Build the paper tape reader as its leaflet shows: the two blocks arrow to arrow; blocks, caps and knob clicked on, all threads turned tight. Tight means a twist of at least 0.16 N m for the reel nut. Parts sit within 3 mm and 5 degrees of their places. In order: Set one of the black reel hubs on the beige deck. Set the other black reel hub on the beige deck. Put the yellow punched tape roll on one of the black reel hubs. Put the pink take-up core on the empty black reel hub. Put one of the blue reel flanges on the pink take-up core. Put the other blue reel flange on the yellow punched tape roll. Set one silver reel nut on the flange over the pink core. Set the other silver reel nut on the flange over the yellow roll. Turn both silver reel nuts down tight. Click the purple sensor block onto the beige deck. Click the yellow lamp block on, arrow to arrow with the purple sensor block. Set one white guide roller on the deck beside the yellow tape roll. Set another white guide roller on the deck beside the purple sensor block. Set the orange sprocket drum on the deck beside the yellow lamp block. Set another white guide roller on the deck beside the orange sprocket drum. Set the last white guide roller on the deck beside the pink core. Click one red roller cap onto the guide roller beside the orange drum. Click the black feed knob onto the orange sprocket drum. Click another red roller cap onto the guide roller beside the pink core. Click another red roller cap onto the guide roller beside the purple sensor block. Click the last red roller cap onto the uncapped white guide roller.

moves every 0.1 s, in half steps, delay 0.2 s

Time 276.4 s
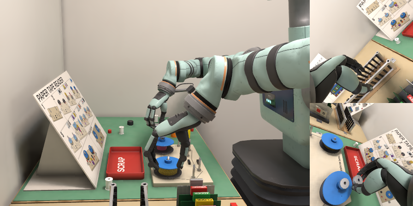C514 R504578496500600501427500432019t513523604i518556605m504555605e550540580 L510563389500600500600500509035t512485605i518437605m504437605e578499333

R525494405497492501500
R536496411497492501500
R541504413499492502500
R541514419499492502500
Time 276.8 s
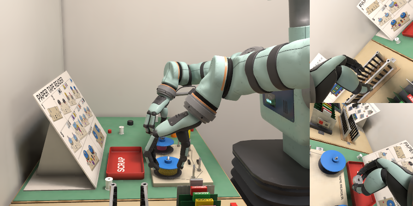C514 R506577474500600501431501427019t513524604i518556605m503555605e534546563 L510563388500600500600500509035t512485605i518437605m504437605e578499333

R530524443498494499500
R518526470498496499500
R508516490
hold
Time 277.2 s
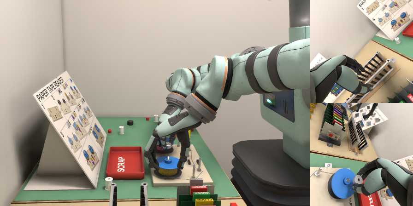C514 R513581457500600501435500424019t513524604i518556605m503555605e527551548 L510563388500600500600500509035t512485605i518437605m504437605e578499333

hold
hold
R502502501496500499500
R503506503493500497500
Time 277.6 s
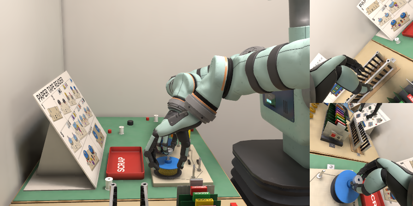C514 R514583456499600500436500423019t513524604i518556605m503555605e527553547 L510563388500600500600500509035t512485605i518437605m504437605e578499333

R502506505493500497500
R500506504
R501508503498500499500
R502508501
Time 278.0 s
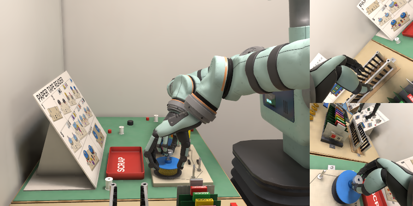C514 R514585456501600496436498423019t513524604i518556605m503555605e529555549 L510563388500600500600500509035t512485605i518437605m504437605e578499333

R502504501
hold
hold
R502500501t500505499i500496499m500498500
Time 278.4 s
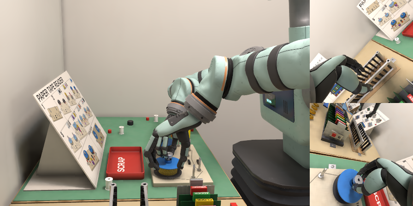C514 R514587456502600496436498423019t513524604i518556605m503555605e530557549 L510563388500600500600500509035t512485605i518437605m504437605e578499333

Rt500499500i500499500m500499500 L502498505t501499499i500501500m500501500
R502500501i500501500m500501500 L503502520499502502500
R501498503t500499500i500502500m500502500 L503510542499504502500
R501480509500496500500t500498500i500503500m500503500 L504518570500508500500e433496530
R501462520500488500500t500497500i500503500m500503500 L506522592500510500500
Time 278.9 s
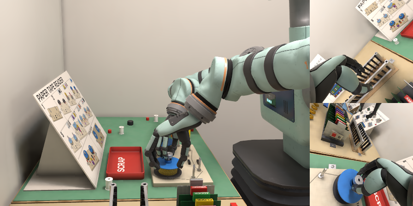C514 R514587456502600496436498423022t513522604i518557605m503555605e530557549 L511564391499600500600501508033t513484604i518438605m504437605e576499333

R498464551499472502500t500495500i500505500m500505500e516470553 L507524601500512500500
R492476583501456503500i500503500m500505500e539470583 L507526601500512500500
R492486600503448503500t500497500e552464590 L507526601500510500500
R492492606503444503500t500498500e556462583 L507526601500510500500
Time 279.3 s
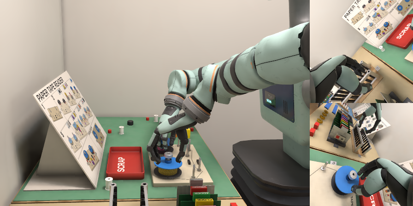C514 R513581464501600496449498414029t513519604i518562606m503560605e531552555 L512569411500600500600500500033t513483604i518438605m504437605e559499342

R490498605504440501500e552468567 L508526599502512501500
R491502599504440501500e544476549 L506526596502512501500
R492510583502454501500 L506528596502512501500
R495518564502470501500 L507526595502510501500
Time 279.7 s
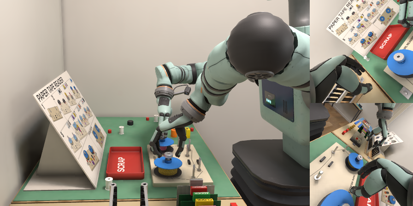C514 R511580487500600499490499400033t513517604i518563606m503562605e543544573 L513576433500600500600500492033t513483604i518438605m504437605e541502360

R499524536503484499500 L506524581502510501500
R500526511 L505522560502508501500
R501516498 L503524531
L503524510
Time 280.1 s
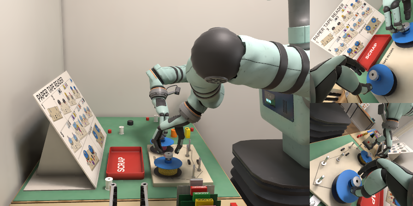C514 R510585499500600499510499401033t513516604i518563606m503562605e550543579 L514582453500600500599500484033t513483604i518438605m504437605e530507379

L503514499
hold
hold
hold
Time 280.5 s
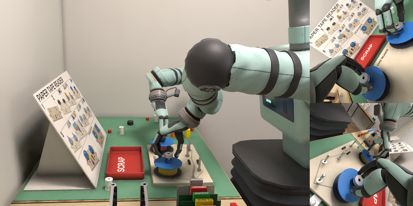C514 R510587498500600500510500400033t513516604i518563606m503562605e550544578 L514587456500600500599500483033t513483604i518438605m504437605e528512384

Le500518494
Le501556479
Le504586472
Le508596473
L503498499e514600480
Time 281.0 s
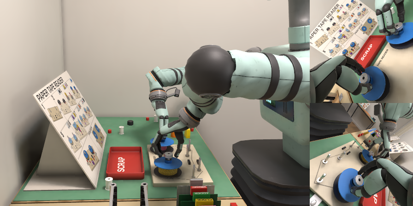C514 R510587498500600500510500400033t513516604i518563606m503562605e550544578 L514587456500600500599500483033t513483604i518438605m504437605e528517382

L504498500499502502500e520602486
Le526600495
Le520574499
L501498498
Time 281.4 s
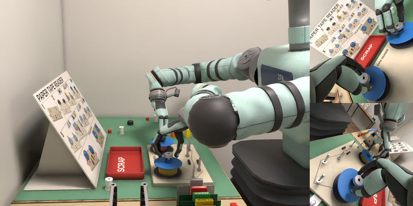C514 R510587498500600500510500400033t513516604i518563606m503562605e550544578 L514587456500600500599500483033t513483604i518438605m504437605e531538377

hold
hold
hold
R503498497501540503500t500505500i499494500m500495500 L505498498500542500500t500496500i500505500m500505500
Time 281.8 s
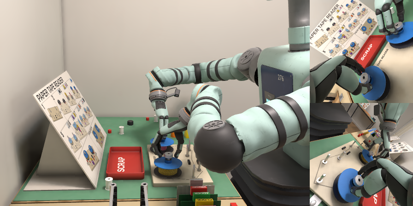C514 R510587498500600500510500400033t513516604i518563606m503562605e550544578 L514587456499600500598501483033t513483604i518438605m504437605e533547377

R503498497501580503500 L505498498499586497500
R503496497499592502500t500505500i500494500m500495500 L503498497500602500500i500505500m500505500
R503496497500592500500t500504500i500498500m500496500e517500511 L501496496502604501500t500497500i500504500m500504500
R503498499500592500500t501509498i500493498m500497499 L499496497502606501500t500497500i500501500m500503500
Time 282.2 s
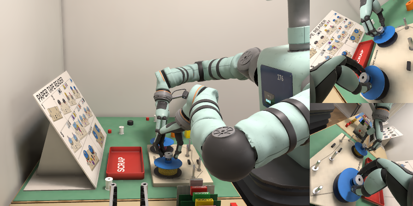C514 R510587498500600501471501404026t513520604i518558606m503558605e553542581 L515587456501600499583499444026t513481604i518442605m504441605e536548370

R501498498499594502500t501516495i499488496m500495498 L500498500503604499500m500501500e504488491
R500496500499594502500t501510497i499492498m500498499 L500496500501604498500t500496499i500505498m500502499
R500496500499580502500t500501500i500499500m500501500 L501496498500604500500t501483495i499514496m500506498
R500496500500508500500t500495500i500503500m500504500 L500496500502602501500t503470487i499523491m500511495e475508548
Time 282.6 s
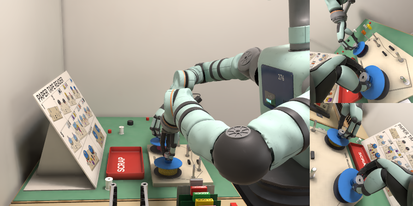C514 R511587498500600501416501446019t513524604i518556605m503556605e555544582 L514587455500600499518499402023t513478604i518442606m503443606e539545363

R502498501501432498500t500495501i500504500 L502496501503602499500t502473489i499520493m500510496
R504498501501398498500t500495500i500504500 L502496501500604500500t500492498i500506498m500502499
R502494501498390499500t500497500 L502496501500590500500t499503500i500498500m501497500
R498492499496390500500t500499500i500501500e493490497 L504496501500514500500t499503500i500497500m501496501
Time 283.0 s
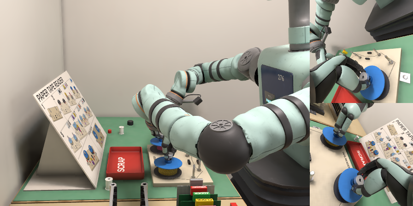C514 R511587498501600502422502437026t513520604i518559605m503559605e554545581 L514587455500600500443500418017t514475604i518445605m503446604e534546372

R498494499496392500500i500499500e475514480 L503496499497434501500t499503500i500497500m501496501
R500494496497392501500i500499500 L502496494497398501500
R502494494498392499500 L504498495499392502500m500499500
R501494496498392499500 L503498499501392503500m500498500e527496444
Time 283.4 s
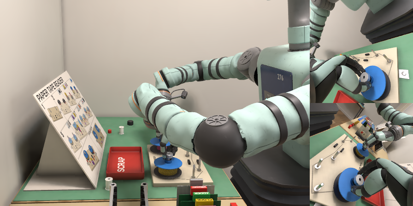C514 R510587498499600501495501400029t513518604i518560605m503560605e553542581 L514587456500600499450499414025t513479604i518442605m504442605e533545375

R500496500500390500500t500503500i500497500m500498500 L502496501502392501500
R502496501500390500500t500505500i500495500m500496500 L504498500502392501500t499501500i500499500
R501496498500408500500 L504496500502392501500e500512506
R501496498502486501500t500504499m500499500 L503496499502390501500
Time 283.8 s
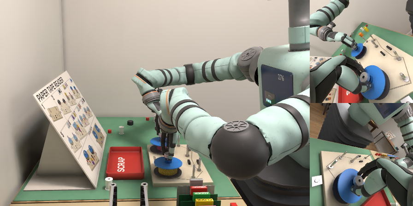C514 R510587498499600499571500430027t513519604i518558605m503559605e540544570 L514587455500600499530499405027t513480604i518441605m504440605e538543363

R503496499503568499500t501518494i499489496m500496498 L502496501501390503500t500498501i500502501m500503500
R504496501503602499500t504534485i499479491m501491496 L503496503499390502500t500496501i500504501m500505500
R503496503500608500500t506540479i499474488m501488495 L503494503499406502500i500505500
R502496501499610502500t508537480i499475488 L502496501499484502500t500494499i500505499m500503499
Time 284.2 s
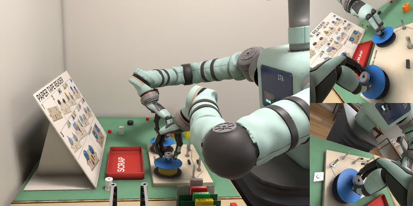C514 R510587498500600500566500425020t511523604i518555605m503555604e537544568 L514587455501600501591499458026t513480604i518441606m504441605e536545368

R503496499500610500500t510535482i498475489m500489496 L503498497497566501500t502481494i499513496m500506498
R503496497500610500500t510530486i499478491m500491497e548482537 L502498494498602499500t503472489i499517494m500509496
R503496497499610502500t510524490i498482493m500493498 L501498496500610500500t501479492i499514495m500508497
R505496498500608500500t510518494i497487496m500497499 L500498496500610500500t500482494i500513496
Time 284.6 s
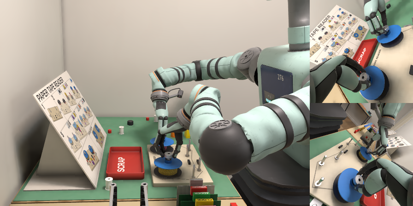C514 R510587498500600501489501401016t508526603i519555605m503554604e550541580 L515587456501600500588499453019t514475604i518444605m503444605e535546371

R505498498500608500500t508511498i497492498m500498500 L499498497500610500500t499484495i500511497m501507498
R503498497499610502500t502504499i501496499m500499499 L499496497502608501500t499487496i500510497m501506498
R501496496499596504500t498500500i502499500m501500500 L499496497503608499500t498490497i499507498m501504499e486506527
R503496497499518502500t498499499i501500499m500501499 L500496500501610498500t498493498i499505499m500503499
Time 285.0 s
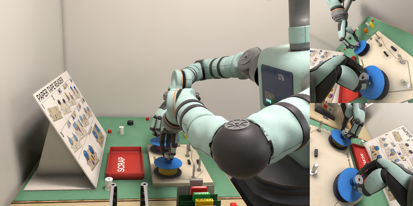C514 R510587498501600502419502441017t510525604i519556606m503554604e554541582 L515587455500600499524499403018t514475604i518445605m503445605e538543362

R503498497500436500500i501501500m500502500 L500496500501610498500t498495499i500504499m500502500
R504498500501400498500t500498500i501501500m500502500e528464528 L502496501500610500500t499498500i500501500m500501500
R502496501500392500500t500497500i501503500m500503500 L502496501500596500500t501500500i501500500m500500499
R498494499497390501500t500497500 L502496501501518498500t500501500i500499500m500499500
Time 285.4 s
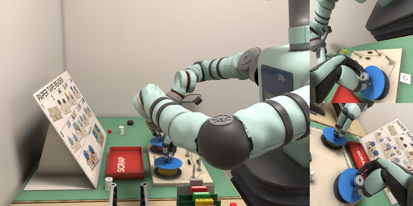C514 R511587498501600502423502436021t507523603i521557605m503557604e553542581 L514587455500600500445500417020t514476604i518444605m503444605e534543371

R498494499497392501500 L503498499500436500500i500498500m500498500
R501494496498392499500t502497500i498501500e459526467 L503496497500400500500t499501499i500497499m500497500
R504496495500390500500t504498501i497500500m500500501 L503496497502392501500t500502500i500497500m500497500
R503498497500390500500t504499501i497500500 L503498499502392501500e527492446
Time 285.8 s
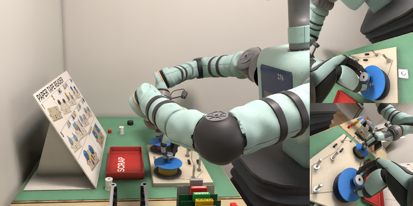C514 R510587498500600501494501400026t507520603i522559605m503559604e552538581 L514587455500600499450499414023t514479605i518442606m503443605e533543374

R502496501500390500500t504502501i497498500 L502496501502392501500t500502500i500499500
R502496501502390501500t502505500i498496500m501496500 L504496500500392500500t499502500m500499500
R500498500502404501500i499496500 L504498500500392500500t499501500
R500498500502482501500t501511498i500494499 L500496500502390501500e486520531
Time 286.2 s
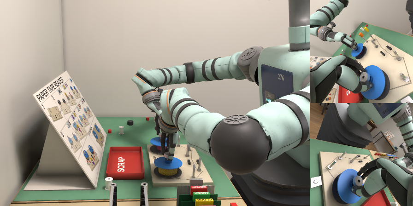C514 R510587498500600499570499429027t512519604i518559605m503559605e540543570 L514587455500600499530499405027t514480605i518440605m503441605e538541363

R503498499502566501500t503526491i500485495m500493498 L500494500501390503500t499497500i499502500m500503500
R506498502502600501500t505539480i499475489m500489495 L501494503499390502500t499495500i499504500m500505500
R506498502502608501500t507540478i499475488m500489495 L501496503499406502500
R504498500502610501500t509537480i498475488m500489495 L502496501499484502500t500496499i500502500m500501500
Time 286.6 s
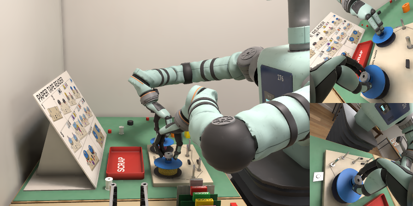C514 R510587498500600499566500425018t511523604i518555605m504554604e537543568 L514587455501600500591499458026t513480605i518441605m503442605e535543368

R504496500502608501500t510531485i499478491m501491497 L503496497497566501500t502479493i500512497m500505498
R503496497502608501500t509525490i500481494m501493498 L502498494499602502500t504465483i499521491m501511495
R505498498499608502500t508519494i497486496m501495499e534484523 L500498496500608500500t504465482i499523490m501513494
R507498498499608502500t510513496i494491497m500498499 L499498497500610500500t503469485i499522491m501513495
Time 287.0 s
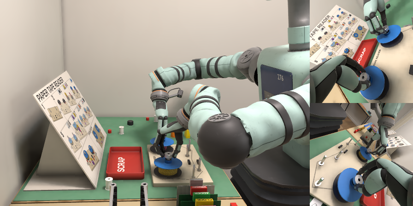C514 R510587498500600501489501401015t508526603i522554605m503553604e550539580 L515587456501600500588499452019t514475604i518444605m503444605e534543371

R505498498500610500500t507509498i498493498m500499499 L499498497500610500500t501471487i501521492m501512496
R503498497500610500500t501503499i501496499m500499499 L497496497500608500500t499474489i502518494m501510496
R503496497499596504500t497500500i502498500m501500500 L498496499503608499500t497479492i501514495m500507497
R503496497499518504500t497499499i501499499m500501500 L500498500503608499500t497485495i499510497m500505498e478520547
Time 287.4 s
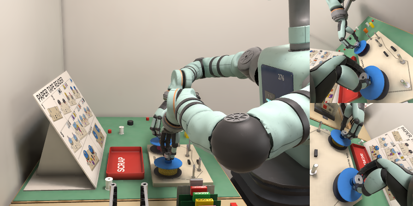C514 R510587498501600501419502441018t511525604i519557606m503554604e554539582 L515587455500600499524499403017t516474604i517445605m503445605e538540362

R503498497502434501500i502500500m500501500 L500496500501610498500t498490497i499506498m500503499
R504498500502398501500t500499500i502502500m500502500 L501496503501610498500t500497499i500503499m501502499
R502496501497392501500t501495500i501504500m501504500 L501496503500602500500t501500500i501500500m501500500
R500496500497392501500t503495501i498504500m501504500e494490498 L502496501500564500500t501500500i501499500m500499500
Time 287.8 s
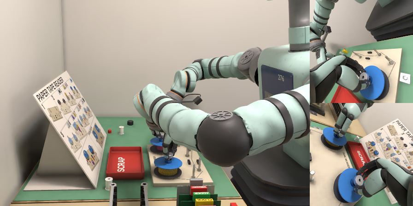C514 R511587498501600502423502436021t508523603i521557605m503557605e553540581 L514587455500600500444500417019t514475604i518444605m503444605e533541371

R498496499499392502500t505502501i496497500m500501501 Lt500501500i500498500m500498500
R500494496500392500500t505511498i496491498m500497499 Lt499501500i500498500m500497500
R502494494498406499500t503502501i498498500m499499501 L503496499500502500500t499502499i500497500m500497500
R503496497500482500500t501501500i499499500m500497500 Lt499502499i500499500m500498500
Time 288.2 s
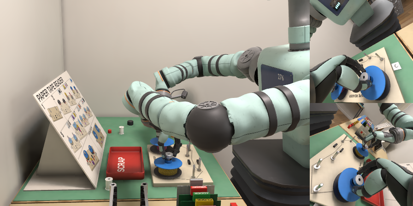C514 R510587498499600501494501400026t511520604i519558606m504560605e552537582 L514587456500600500417500444023t516478605i519442605m504443605e530540382

R504498500502564501500t501519494i499488497m500495499 Li500501500
R506498500502600501500t503535484i499478491m500489495 Lt499503500i500501500
R506496500500608500500t505540478i499472487m500488494e529486519 Lt498502500i499500500
R503498497500608500500t506536481i498473488m500490496 Lt498501501
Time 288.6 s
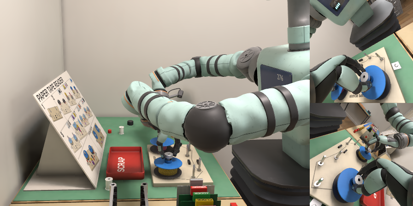C514 R510587498500600501488501401019t512524604i518556605m504556605e550537580 L514587456500600500417500444026t515480604i519441605m504441605e529540383

R501498496500608500500t506527488i498480492m501491497
R501496498499608502500t503509497i499493498m501497499 Li500499500
R498494499501602503500t502499500i499502500m501500500 Lt499500500
R498494499501564503500t502498500i500502500m500501500 L503498499
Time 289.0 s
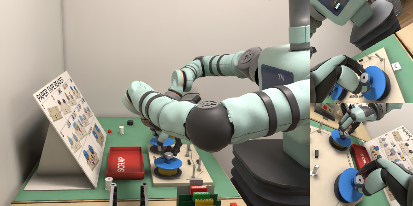C514 R511587498501600501419501441017t508526603i519555605m503556604e553537583 L514587456500600500417500444028t514481604i518441605m504441605e529540382

R501494498501522503500t501499500i500502500m500502500
R503496499t501500500i500502500m499503500
Ri500502500m500501500
hold
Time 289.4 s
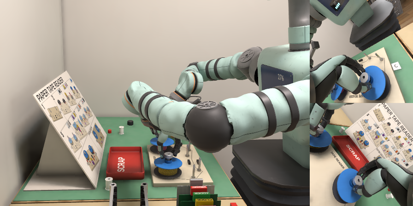C514 R510587498500600500403500476023t509522604i519558605m503557604e548543577 L514587456500600500417500444028t513481604i518440605m504441605e529540383

hold
Rt501501499
R503498497 L503498497
hold
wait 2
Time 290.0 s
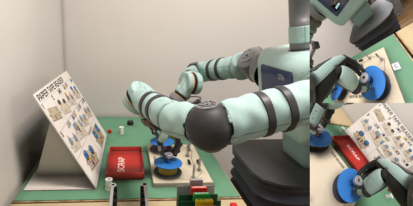C514 R510587498500600501403500476024t510522603i519559605m503558604e547543577 L514587456500600500417500444028t513481604i518440605m504441605e530540382

R503498497501454498500 L503496499500454500500
R503500497501408498500 L503496497500406500500
R503496499500392500500 L505496498500392500500
R503496499497390501500 L505496498502392501500
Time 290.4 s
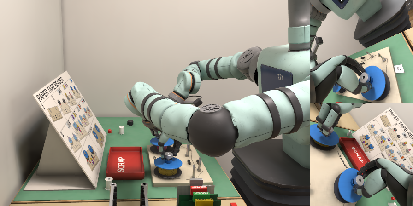C514 R511588498501600501411502454024t510522603i519559605m503558604e549542579 L514587456500600499433499426028t513481604i518440605m504440605e531541379

R498494499497392501500 L503498499502390501500
R496494500497392501500t499500501 L501498498502390501500
R499496497498390499500 L503496499502392501500
R501496496498390499500 L504496501502392501500
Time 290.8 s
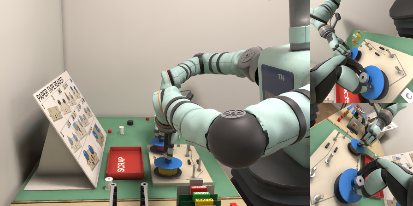C514 R511587498499600502474502403024t511522603i519559605m503558604e553534583 L515587455500600498510498401028t513481604i518440605m504440605e537539364

R501494496498390499500t499502500 L502496501502392501500
R503496499500392500500t502500500i499498500m500499501 L500496500502392501500t500497500i500501500m500502500
R503496499500390500500t503504500m500500501 L501496498501390503500t500495500i500504500m500504500
R501496496500404500500t504519495i499488497m500496499 L503494499499404504500m500504500
